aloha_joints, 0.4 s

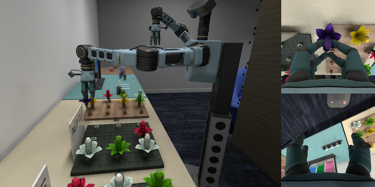R joints 141 48 -101 100 129 -110 -34, 382 -200 392, 0 0 -100, 0 100 0, 112, tips 19 -66 131, 19 66 131, -19 66 131, -19 -66 131. L joints 86 45 -79 53 -97 94 -58, 590 402 124, 0 0 -100, 42 -91 0, 11, tips 19 13 131, 19 -15 131, -19 -6 128, -19 6 128. Torso joints 769. Base. Camera 115 1070 388, 27 -91 -30, -96 -29 2
[1.497, 0.792, -1.383, 0.929, -1.698, 1.644, -1.007, 0.10, 0.019, 0.013, 0.131, 0.019, -0.015, 0.131, -0.019, -0.006, 0.128, -0.019, 0.006, 0.128, 2.456, 0.832, -1.762, 1.746, 2.249, -1.923, -0.591, 1.00, 0.019, -0.066, 0.131, 0.019, 0.066, 0.131, -0.019, 0.066, 0.131, -0.019, -0.066, 0.131, 0.769, 0.000, 0.000, 0.000]

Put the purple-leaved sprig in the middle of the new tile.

[1.584, 1.114, -1.392, 1.367, -1.608, 1.759, -0.885, 0.00, 0.019, 0.005, 0.127, 0.019, -0.001, 0.125, -0.019, -0.002, 0.126, -0.019, 0.002, 0.126, 2.461, 0.830, -1.766, 1.744, 2.252, -1.922, -0.593, 1.00, 0.019, -0.066, 0.131, 0.019, 0.066, 0.131, -0.019, 0.066, 0.131, -0.019, -0.066, 0.131, 0.768, 0.000, 0.000, 0.000]
